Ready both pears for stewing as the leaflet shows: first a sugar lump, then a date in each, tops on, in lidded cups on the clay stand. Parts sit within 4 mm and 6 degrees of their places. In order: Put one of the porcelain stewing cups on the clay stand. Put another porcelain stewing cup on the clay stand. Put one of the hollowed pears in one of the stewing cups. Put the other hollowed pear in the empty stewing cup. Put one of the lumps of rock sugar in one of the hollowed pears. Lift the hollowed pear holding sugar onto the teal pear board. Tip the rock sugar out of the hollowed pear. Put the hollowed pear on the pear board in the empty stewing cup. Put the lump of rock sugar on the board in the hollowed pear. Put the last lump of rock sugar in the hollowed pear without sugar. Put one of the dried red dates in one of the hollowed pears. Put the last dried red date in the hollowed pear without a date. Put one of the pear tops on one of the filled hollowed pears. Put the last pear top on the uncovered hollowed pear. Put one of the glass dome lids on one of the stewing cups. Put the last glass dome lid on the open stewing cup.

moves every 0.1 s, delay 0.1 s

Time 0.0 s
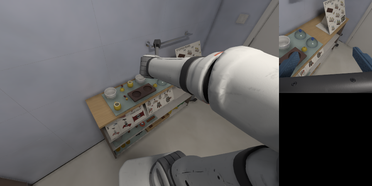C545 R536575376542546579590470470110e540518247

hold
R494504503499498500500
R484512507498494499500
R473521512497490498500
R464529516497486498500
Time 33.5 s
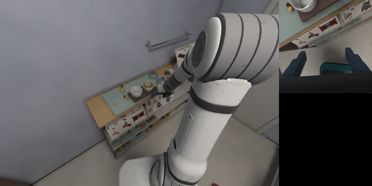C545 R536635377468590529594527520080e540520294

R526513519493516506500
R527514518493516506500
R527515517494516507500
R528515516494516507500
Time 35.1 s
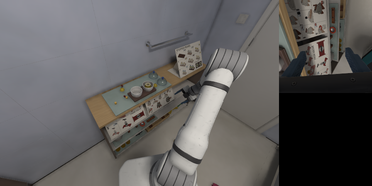C545 R585666399458586530550549429080e574549329

R531527503494515508500
R531529501494516507500
R530530500494516507500
R529530499494515508500
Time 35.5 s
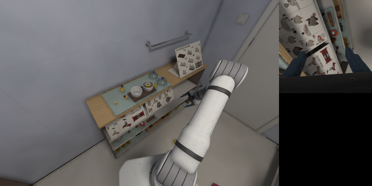C545 R600679400455583533523546414080e588565333

R529531498494515508500
R528532496494515508500
R527533495494515508500
R527534493494515508500
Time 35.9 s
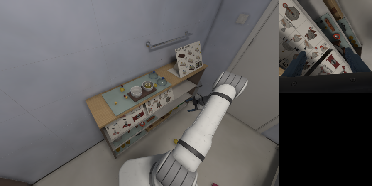C545 R611691399452581535500540408080e596576334

R526535492494515509500
R525535491494515509500
R523536490494515509500
R521536489495515509500
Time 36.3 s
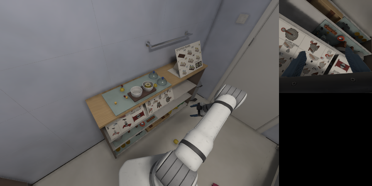C545 R624709395450577539472528408080e608597332

R520537487495515509500
R519538485494515509500
R516538485494515509500
R514538484494514510500
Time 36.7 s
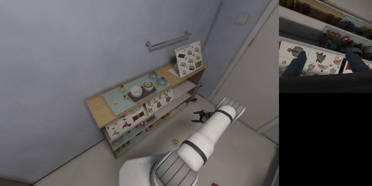C545 R632723390448574544451517414080e613610328

R512536484495513509500
R509529487496511507500
R506520491497508505500
R502510495
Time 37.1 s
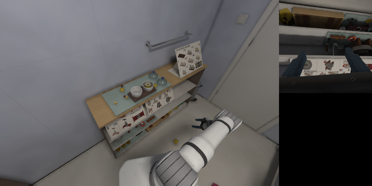C545 R637739384447570549433502426080e617629322

hold
R500500500500500500500
hold
R500500500
